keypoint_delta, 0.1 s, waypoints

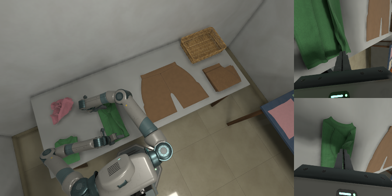R -335 1445 417, 39 90 18, 82 -43 39, 4. L -171 1471 171, 56 79 26, 71 -62 33, 1. Base. Camera 1519, 3 94 33, 100 -3 0

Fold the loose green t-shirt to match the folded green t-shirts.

R481532488505499503511493505 L484524492512486506520482510 B500500500
